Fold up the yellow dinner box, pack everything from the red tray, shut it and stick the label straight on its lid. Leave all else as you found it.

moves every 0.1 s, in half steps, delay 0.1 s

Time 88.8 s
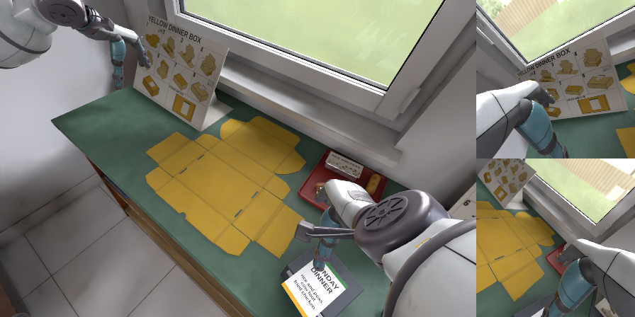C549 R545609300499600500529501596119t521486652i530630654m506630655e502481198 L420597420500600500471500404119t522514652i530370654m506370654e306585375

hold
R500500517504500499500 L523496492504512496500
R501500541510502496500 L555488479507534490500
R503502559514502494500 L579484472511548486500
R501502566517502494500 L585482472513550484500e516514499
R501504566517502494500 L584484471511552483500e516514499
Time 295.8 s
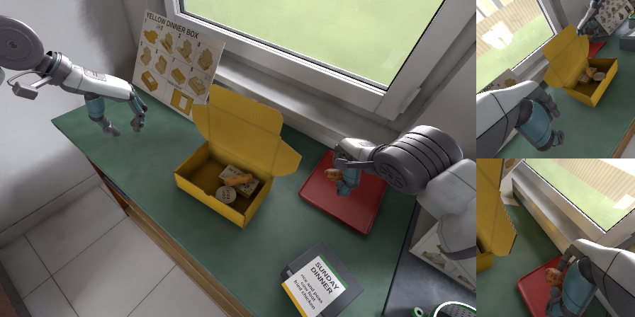C549 R568617337501600503516496599023t524528633i525588635m509555579e617568207 L430604363500600500415500447030t521467653i530417655m506417655e345579262

R454490394497496500500e533494442
R452490392497496500500e530494445
R449488395499496501500e524494451
R440492408497496500500e516500468
R424496432497496500500e500502500
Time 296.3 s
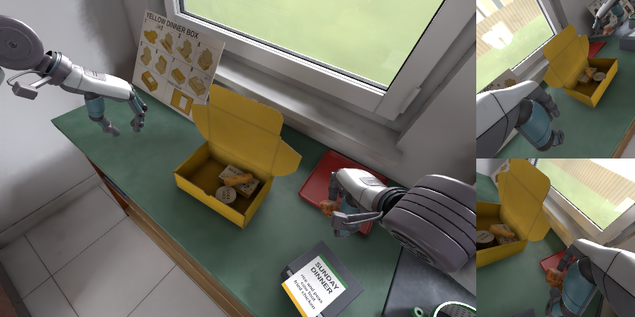C549 R556614310501600504513496599023t524528633i525588635m509555579e626567192 L430604363500600500415500447030t521467653i530417655m506417655e345579262

R408508481496496501500e477512545
R401516531497496500500e454520582
R398520559497496500500e439522600
R399520563e435520599
R401516562500496500500e432516593
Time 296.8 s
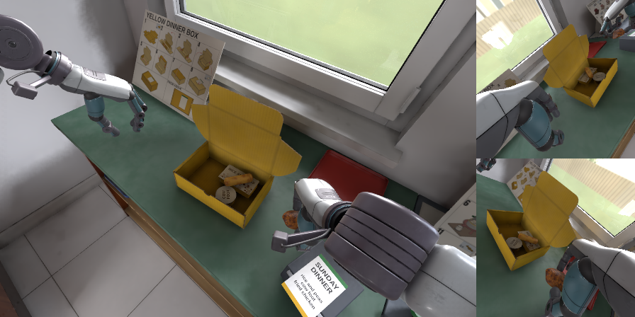C549 R531616309501600502510498600023t524528633i525588635m509555579e615571209 L430604363500600500415499447030t521467653i530417655m506417655e345579262

R402514560e426518587
R404512565e422516583
R406512570501498501500e420510579
R411508577
R415502582503496500500
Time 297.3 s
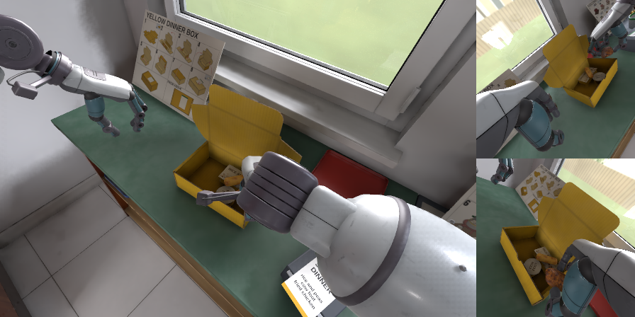C549 R508620325500600502508498600023t524528633i525588635m509555579e599574227 L430604363500600500415500447030t521467653i530417655m506417655e346579262

R419500583
R419500583e408494563
R422500580e411488558
R429500573503498500500
R455500548
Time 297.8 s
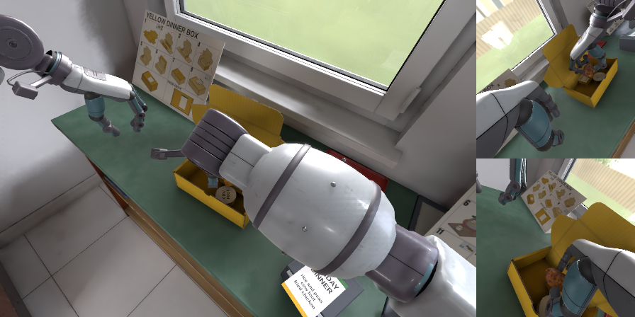C549 R487620346500600502506498600023t524528633i525588635m509555579e575573245 L430604363500600500415500447030t521467653i530417655m506417655e346579262

R479498524
hold
hold
hold
hold
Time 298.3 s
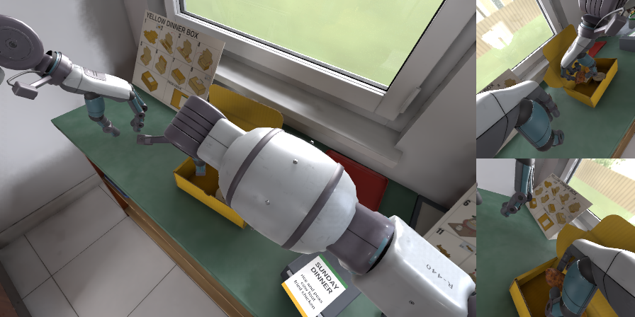C549 R481620353500600503505497600023t524528633i525588635m509555579e567573249 L430604363500600500415500447030t521467653i530417655m506417655e346579262

hold
Rt501505499i500494498
R500512500
R499536501
R496558501
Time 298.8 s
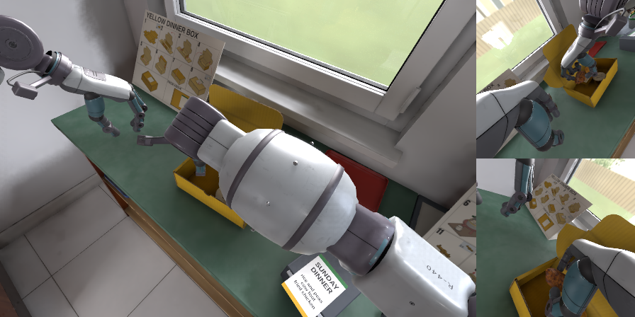C549 R480621353500600503505497600023t524528633i525588635m509555579e567574249 L430604363500600500415500447030t521467653i530417655m506417655e345579262

R496562501e493528496
R497562500e494526494
R500560500e494526494
R501558499e494526494
R500552497
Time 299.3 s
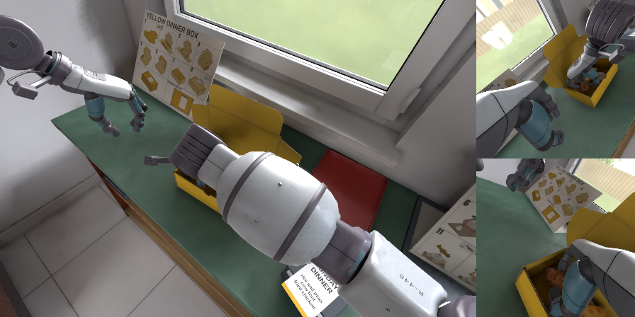C549 R480636353501600503505497600023t524528633i525588635m509555579e565581248 L430604363500600500415500447030t521467653i530417655m506417655e345579262

R500540500
R500530500
R499518499
hold
hold
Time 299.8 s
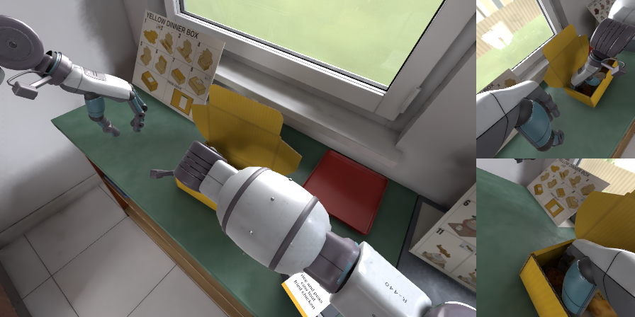C549 R480645353500600503505497600023t524529633i525588634m509555579e564586247 L430604363500600500415500447030t521467653i530417655m506417655e345579262

R500506500
hold
R500500500500500500500
hold
hold
hold
R500500500
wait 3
Rt500504499i500496499
Rt500501500i500499500
Rt500499500i500501500
hold
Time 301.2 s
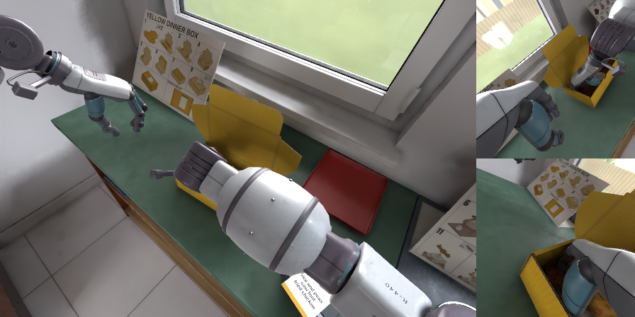C549 R480645353500600503505497600023t524528633i525588635m509555579e564586247 L430604363500600500415500447030t521467653i530417655m506417655e345579262

Rt500499500i500501500
Rt500498500i500501500
Rt500496501i499503501
Rt498494503i499506504m500499505
Rt497495504i498506505m500500507
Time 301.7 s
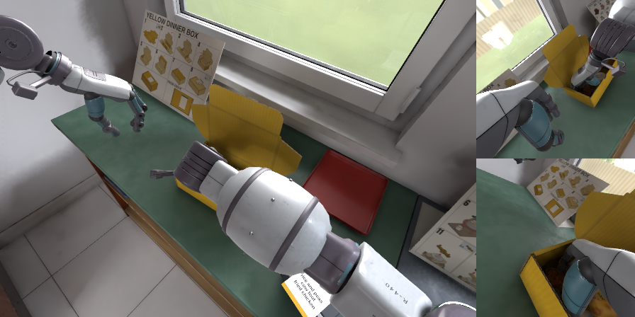C549 R480645353500600503505497600028t524525634i525591635m509555579e564586247 L430604363500600500415500447030t521467653i530417655m506417655e345579262

Rt497495504i498506505m500500507
Rt499495503i499506504m500500508
R500502500m500500506
R500494500i499505502m500500505
R500470500t501496501
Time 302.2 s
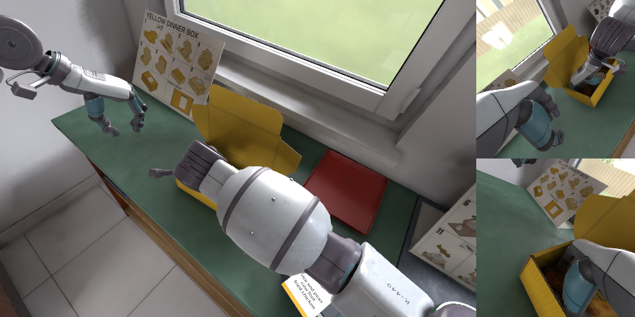C549 R480644353500600504505496600032t521522638i524595640m509555590e564585247 L430604362500600500415500447030t521467653i530417655m506417655e345579262

R500436500t502497500
R500400500t503498499i500498498e508448514
R509388492499502499500t503499499i501497497m500500501e517440511
R537402469499504499500i501497498e545452492
R565432444497504500500t500502499e578470468
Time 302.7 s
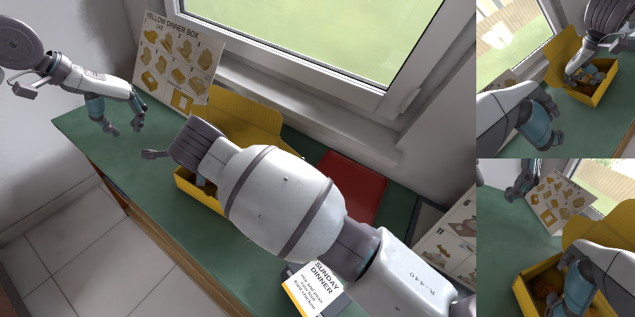C549 R480626353500600503506497600037t524519638i523596639m509555592e567577248 L430604363500600500415500447030t521467653i530417655m506417655e345579262

R589454428496506501500t499503499e594482452
R596466421496506501500e596488444
R596470418496506499500e595488437
R595472420496506499500e589486434
R591472424494506500500e582484432
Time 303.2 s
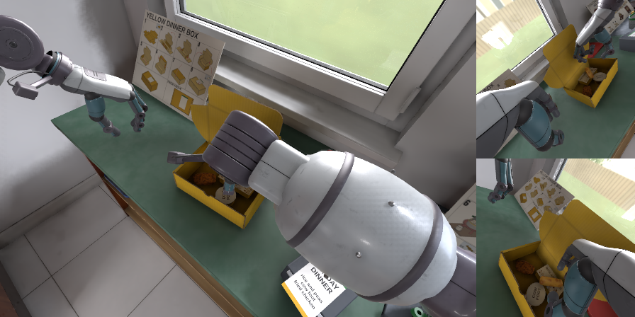C549 R501613334500600502510498599033t524521637i524595639m509555593e590572236 L430604363500600500415500447030t521467653i530417655m506417655e346579262

R581476431494506500500e572486437
R554484455
R526494480
hold
hold
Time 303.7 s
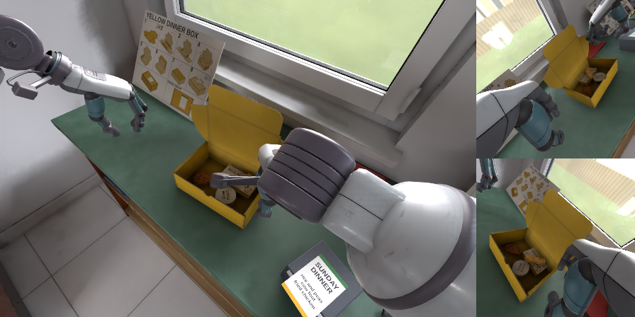C549 R518607320500600501514499599033t524521636i524595639m509555593e605569223 L430604362500600500415500447030t521467653i530417655m506417655e345579262

R500502500
hold
hold
hold
Rt500499502i500502503m500500501
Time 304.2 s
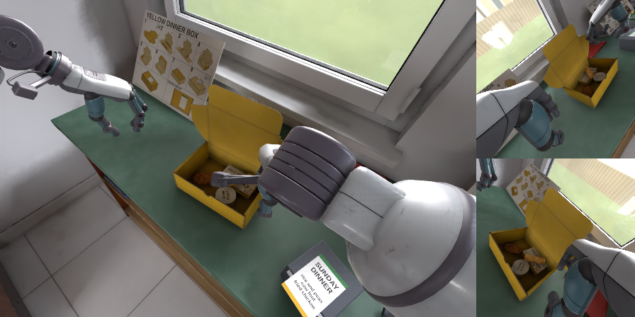C549 R518608320501600500514500599033t524521637i524595639m509555593e604569223 L430604363500600500415500447030t521467653i530417655m506417655e345579262

Rt501493509i500510510m499502516
Rt502481515i502523515m498515540
Rt497471513i504529511m497551556
Rt500474506i506518505m498564542
Rt498484500m499552518
Rt499494499i502503499m500530502
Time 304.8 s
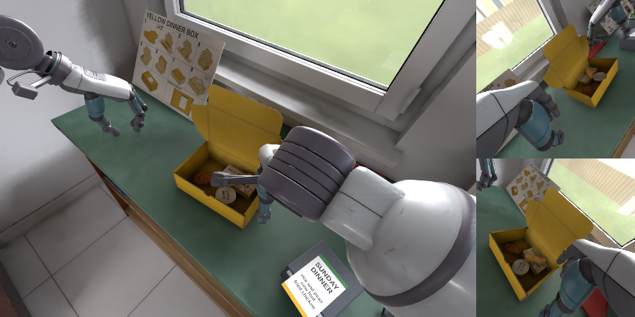C549 R518608320501600500514500599108t523490653i529627654m505609654e604569223 L430604363500600500415500447030t521467653i530417655m506417655e345579262

Rm500514500
hold
hold
B497505496
B494512490
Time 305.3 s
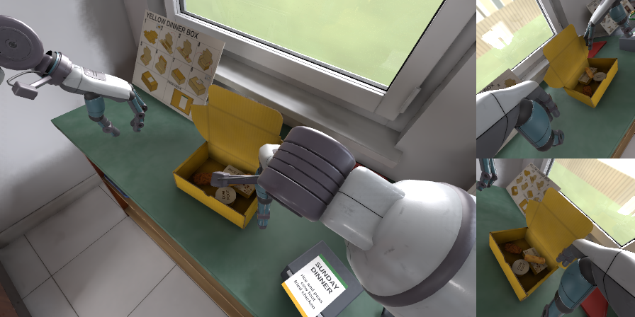C549 R518608320501600500514500599119t522487652i530630653m505630655e604569223 L430604363500600500415500447030t521467653i530417655m506417655e345579262

B489520482
B486526477
B483531473
B483534471
B482534471
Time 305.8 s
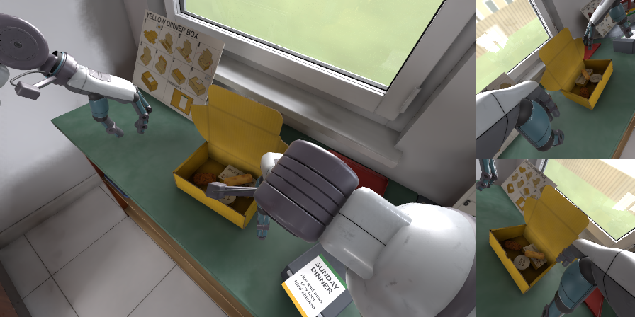C549 R518607313500600500520500598119t522487652i530630653m505630655e598569211 L433604361500600500412500453030t521467653i530417655m506417655e342579267

B483532473
B486528476
B489522481
B492514487
hold
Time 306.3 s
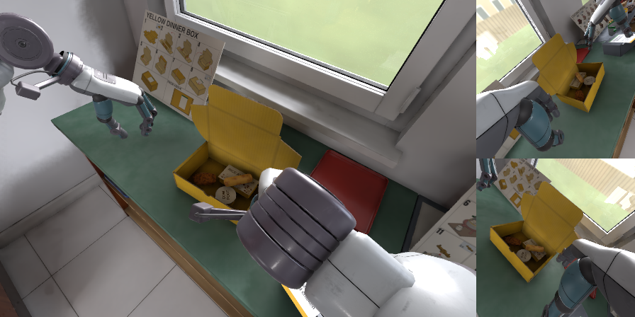C549 R516607304501600500529500596119t522487652i530630653m505630655e587569195 L436604360500600500408500461030t521467653i530417655m506417655e337579274

hold
hold
hold
hold
hold
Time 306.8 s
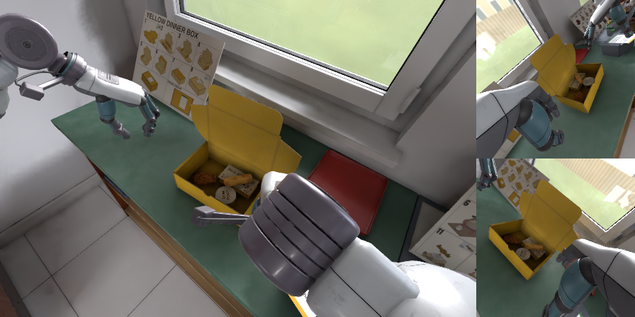C549 R517608303500600500530500595119t522487652i530630653m505630655e586569193 L438604360500600500407499462030t521467653i530417655m506417655e337579275

hold
hold
hold
R530496513511508523500t500502501i500493502m500497500 L525464500503486494500
R561494524521516544500t500506501i500490501m500494499 L552426502507472490500
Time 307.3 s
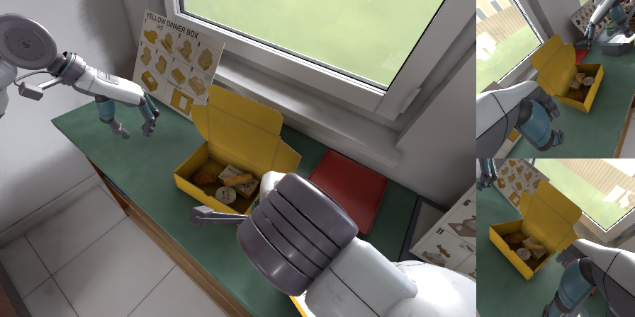C549 R517607303499600500530500595119t522487652i530629653m505630655e586569193 L438604360500600500408500461030t521467653i530417655m506417655e337579275

R582492529527522555500t500509501i500488501m500491500 L568404500509466489500
R580494530529522558500t500511501i500489500m500490500e531546412 L572406499509466489500
R573498534529522558500t500511500i500490499m500489500e524546417 L566410502509466489500
R566500536531522557500i500490500m500489500e514550427 L565414503509466489500
R564502536529522555500i500490500m500489500 L576428503509470492500
